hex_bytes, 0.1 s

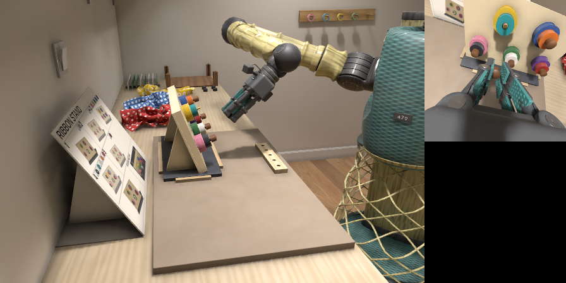R 54 307 1002, -72 69 -12, -16 0 99, 15. Base. Camera 1262, -1 37 93, 100 2 0

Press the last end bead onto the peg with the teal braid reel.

8997F180D7F98E07F5FFF800800800
